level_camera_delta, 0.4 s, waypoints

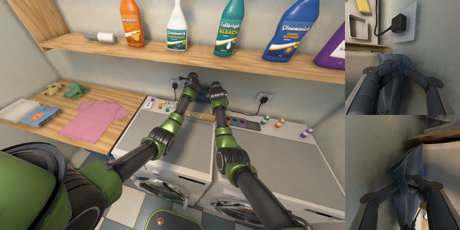R 268 555 747, 0 74 67, -31 63 -71, 3, tips 0 -10 142, 12 10 144, -12 10 144. L 115 514 789, -7 73 68, 24 -65 72, 0, tips 0 7 141, 12 -8 144, -12 -8 144. Base. Camera 706, 0 73 69, 100 0 0

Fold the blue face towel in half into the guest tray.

R500500499500500500497t500525485i500481491m500481491 L499499501500499500500t500478486i500518490m500519490 B500499500
